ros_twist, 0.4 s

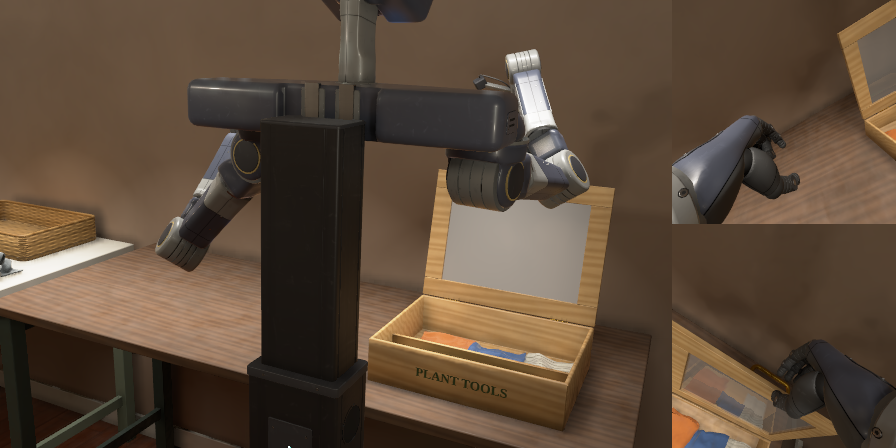R 653 -137 1282, -6 0 -100, 100 -1 -6, 23, tips 15 28 124, 21 66 125, 4 66 126, -13 66 122, -28 68 109. L 424 326 1177, 17 -17 -97, -98 1 -18, 27, tips 15 -18 124, 15 -77 125, 7 -44 75, -10 -40 66, -21 -39 60. Base. Camera -1013 -499 1538, 86 44 -25, 46 -89 2

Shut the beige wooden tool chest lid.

right_twist: {linear: {x: 0.013, y: -0.003, z: 0.000}, angular: {x: 0.01, y: 0.04, z: -0.01}}
right_gripper: {position: 0.023}
right_thumb: {thumb_x: 0.000, thumb_y: 0.000, thumb_z: 0.000}
right_index: {index_x: 0.000, index_y: 0.000, index_z: 0.000}
right_middle: {middle_x: 0.000, middle_y: 0.000, middle_z: 0.000}
right_ring: {ring_x: 0.000, ring_y: 0.000, ring_z: 0.000}
right_little: {little_x: 0.000, little_y: 0.000, little_z: 0.000}
left_twist: {linear: {x: 0.000, y: 0.000, z: 0.000}, angular: {x: 0.00, y: 0.00, z: 0.00}}
left_gripper: {position: 0.028}
left_thumb: {thumb_x: 0.000, thumb_y: 0.000, thumb_z: 0.000}
left_index: {index_x: 0.000, index_y: 0.000, index_z: 0.000}
left_middle: {middle_x: 0.000, middle_y: 0.000, middle_z: 0.000}
left_ring: {ring_x: 0.000, ring_y: 0.000, ring_z: 0.000}
left_little: {little_x: 0.000, little_y: 0.000, little_z: 0.000}
cmd_vel: {linear: {x: 0.000, y: 0.000}, angular: {z: 0.000}}
